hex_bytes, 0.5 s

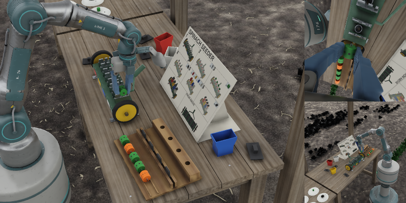R -154 1041 1313, -12 99 -6, 92 13 37, 30. Base. Camera 1196, -3 64 76, 100 5 0

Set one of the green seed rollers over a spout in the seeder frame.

E198477F78E9805836B72800800800
